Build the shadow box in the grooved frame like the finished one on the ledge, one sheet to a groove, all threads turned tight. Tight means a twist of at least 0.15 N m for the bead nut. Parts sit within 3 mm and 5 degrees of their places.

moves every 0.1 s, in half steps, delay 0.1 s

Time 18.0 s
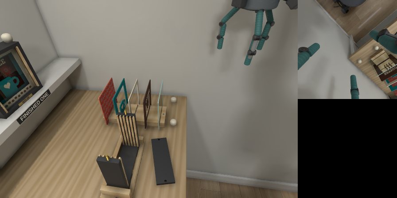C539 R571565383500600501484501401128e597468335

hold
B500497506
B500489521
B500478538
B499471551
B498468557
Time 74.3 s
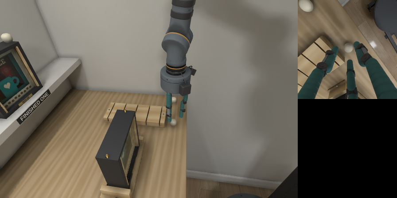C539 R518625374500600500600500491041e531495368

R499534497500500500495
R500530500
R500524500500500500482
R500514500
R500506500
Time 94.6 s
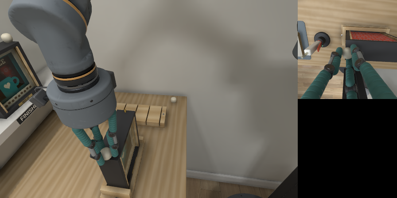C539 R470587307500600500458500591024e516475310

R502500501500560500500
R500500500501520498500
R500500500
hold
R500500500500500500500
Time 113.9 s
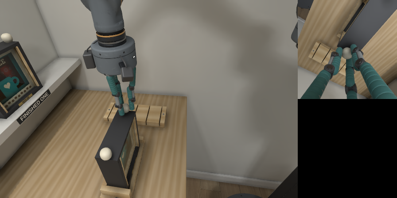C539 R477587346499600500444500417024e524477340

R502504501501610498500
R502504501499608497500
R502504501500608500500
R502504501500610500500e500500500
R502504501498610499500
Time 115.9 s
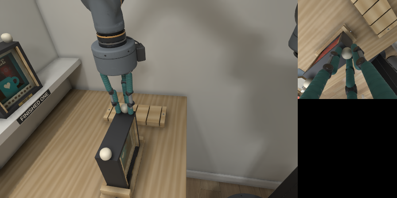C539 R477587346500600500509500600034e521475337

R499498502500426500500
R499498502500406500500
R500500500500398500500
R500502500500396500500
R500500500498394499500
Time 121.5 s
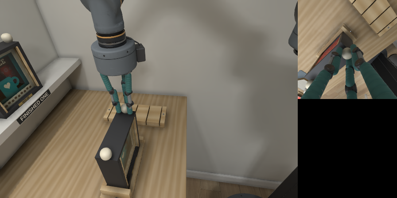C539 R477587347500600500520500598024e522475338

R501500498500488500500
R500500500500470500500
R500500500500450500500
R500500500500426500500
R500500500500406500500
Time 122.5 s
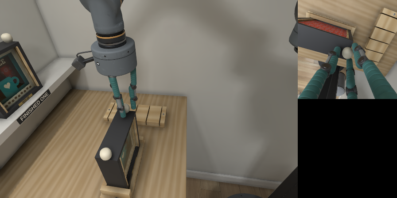C539 R477587347500600500412500547034e523476339

R501500498500394500500
R501500498500396500500
R500500500500396500500
R499500502500396500500
R499500502498396499500
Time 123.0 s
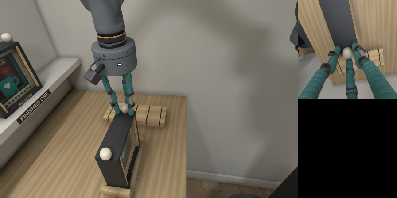C539 R477587346500600501413500451034e523477339

R500500500498394499500
R500500500499394502500
R500500500499396502500e508506507
R500500500500396500500
R500500500500396500500
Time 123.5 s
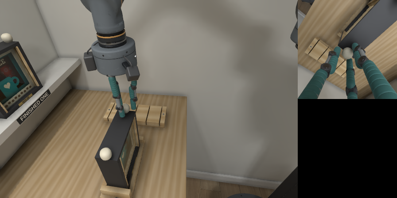C539 R477587347500600500494500400034e525478340

R500500500498396499500
R500500500498394499500
R500500500500394500500
R502500501500396500500
R500500500500400500481
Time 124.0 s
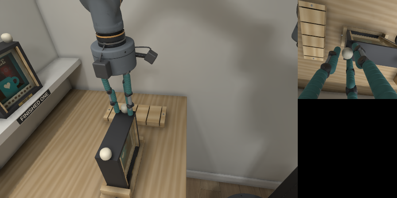C539 R477587347500600500581500442034e525479341

R500500500499420502500
R500500500499446502500
R500500500500478500500
R500500500501504498500
R500500500500532500500
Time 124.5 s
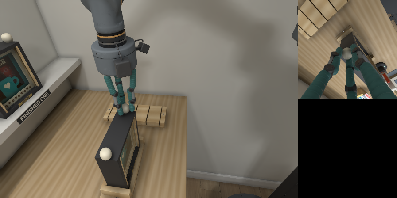C539 R477587347500600500599500489025e525479341

R500500500500558500500
R500500500500582500500e502500501
R500500500500600500500
R500500500500606500500
R500500500501608498500
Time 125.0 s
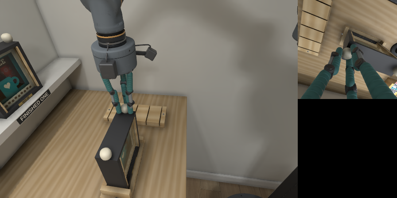C539 R477587347500600500568500427024e525478341

R500500500501608498500
R500500500500608500500
R500500500500608500500
R500500500500608500500e502502501
R500500500500608500500
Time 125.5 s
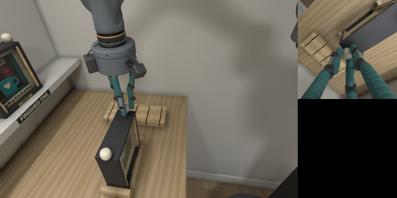C539 R477587346500600500473500404024e524478340

R502500501500608500500
R500500500501608498500
R500500500501610498500
R502500501500608500500
R502500501500608500500
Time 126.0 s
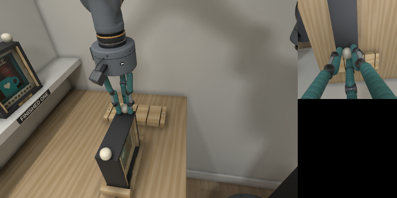C539 R477587346499600500403499474024e524477339

R502500501501608498500
R500500500501608498500
R502500501501608498500
R502500501501608498500
R502500501501608498500e499504502
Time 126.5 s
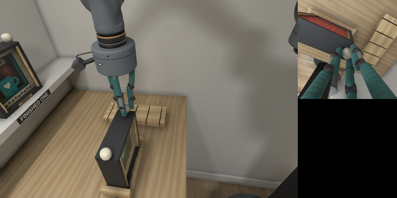C539 R477587347499600500428499570024e522476338

R502500501499608497500
R502500501498608499500
R501500498500602500500
R501500498501562498500
hold
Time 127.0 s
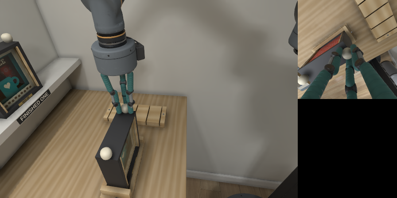C539 R477587347500600500517500599024e522475338

hold
R503500499500500500500
hold
R500500500
hold
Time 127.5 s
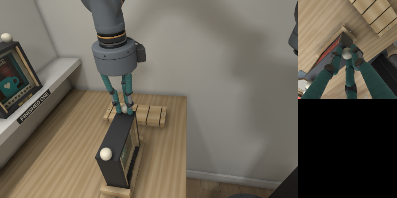C539 R477587347499600500520500598024e522475338

hold
hold
R503500499500496500510
R501500498500488500500
R500500500500470500500
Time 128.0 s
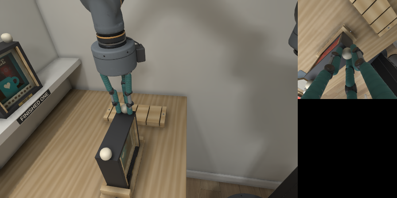C539 R477587347500600500518500598024e522475338

R500500500498450499500
R500500500500426500500
R500500500500404500500
R500500500500396500500
R500500500500394500500
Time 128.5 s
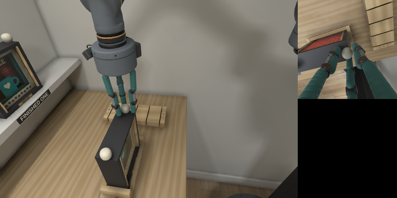C539 R477587346500600500454500589034e522476338

R499500502500394500500
R500500500500396500500
R500500500497394501500
R500500500497394501500
R500500500500396500500
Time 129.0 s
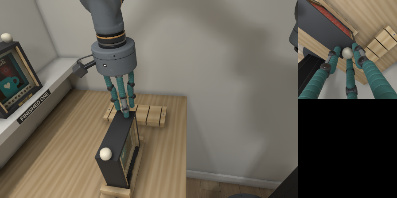C539 R477587347500600500400500508034e523477339

R500500500500396500500
R500500500500394500500
R500500500499394502500
R500500500499394502500e507508509
R500500500500396500500
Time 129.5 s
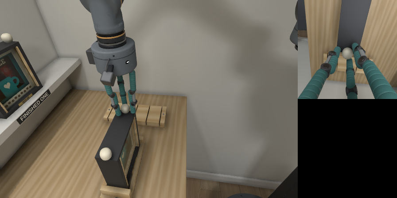C539 R477588347499600500440500420034e524478340

R502500501500396500500
R500500500498394499500
R498500499498394499500
R500500500500396500500
R502500501500396500500
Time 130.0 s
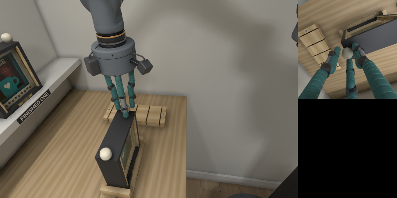C539 R477587346500600500536500407034e525479341

R502500501500394500500
R500500500500394500500
R498500499500394500500
R500500500499394502500
R500500500499400502481
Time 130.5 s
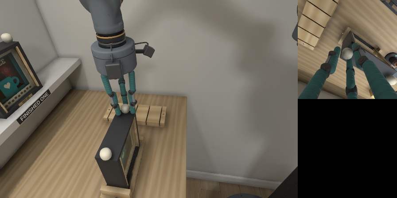C539 R477587346500600500598500480034e525479341

R500500500500420500500
R500500500500446500500
hold
R500500500500506500500
R500500500501534498500
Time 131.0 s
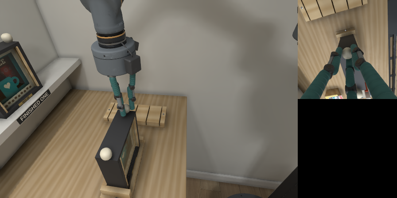C539 R477587347500600500595500532025e525479341

R500500500501558498500e502506501
R500500500500582500500
R502500501500600500500
R500500500500606500500
R500500500500606500500
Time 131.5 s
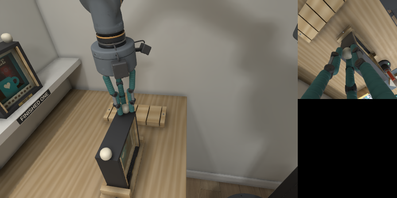C539 R477588347500600500592500462024e525479341

R500500500500608500500
R501500498500608500500
R501500498501608498500
R500500500501608498500
R500500500501608498500
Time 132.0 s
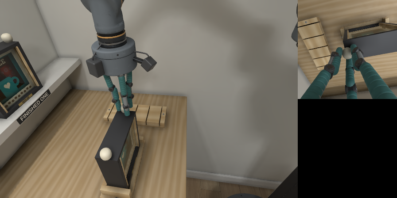C539 R477588347500600500515500401024e524478341

R500500500500608500500
R501500498500608500500e502500501
R500500500501608498500
R500500500501608498500
R500500500500608500500
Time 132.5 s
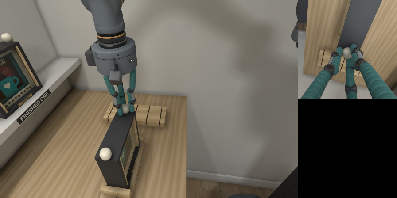C539 R477588347500600500423500436024e524477340

R500500500500610500500
R500500500501608498500
R500500500501608498500
R500500500500608500500
R502500501500608500500
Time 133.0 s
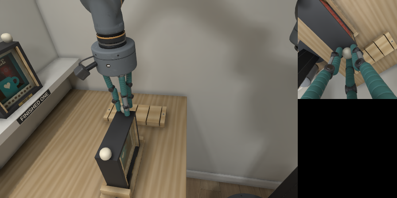C539 R477588346500600500406499534024e523476339

R502500501501608498500
R500500500499610497500e498502499
R502500501500604500500
R502500501500566500500
hold
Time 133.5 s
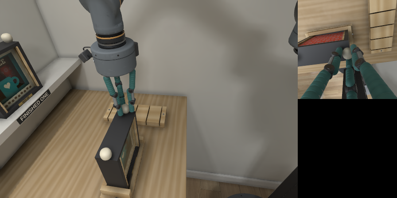C539 R477588346499600500473500596024e522476338

hold
hold
hold
R502498501500502500510
hold
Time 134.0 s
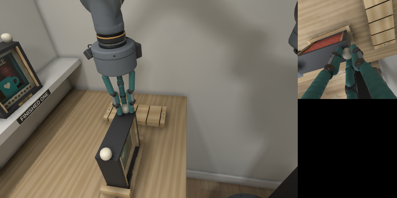C539 R477588347500600500477500597024e522476338

hold
hold
hold
hold
hold
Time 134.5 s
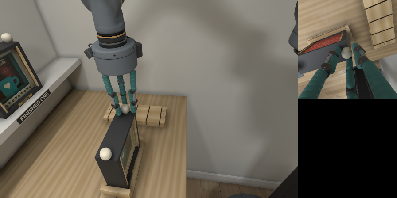C539 R477587347500600500478500598034e522476338

hold
hold
R498486499500500500503
R500468500500500500512
R500444500
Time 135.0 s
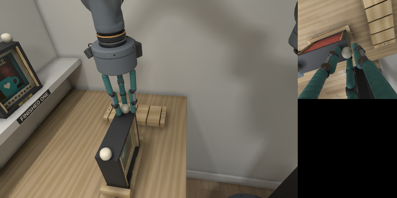C539 R477585347500600500478500598037e524474338

R505424499500500500519
R521414496
R539416493501500498517
R561438492
R572460489499500497504
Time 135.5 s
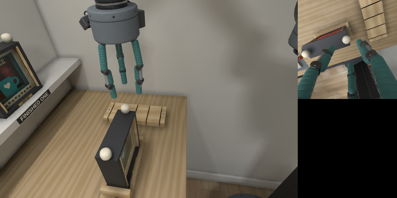C539 R483564345499600501478499598067e537461335

R559478491
R539488493
R518496497
hold
hold
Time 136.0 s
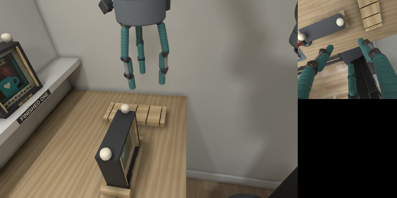C539 R495560344500600501478499598069e545456334

hold
hold
hold
hold
hold
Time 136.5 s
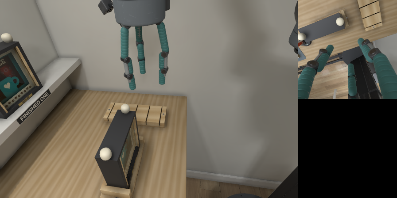C539 R495560344500600500478500598069e545457334

hold
hold
hold
hold
hold
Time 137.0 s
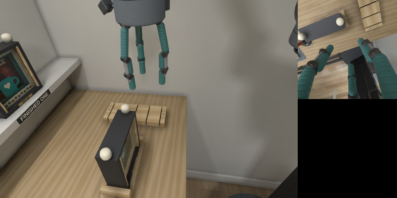C539 R495560344500600500478500598069e545457334

done
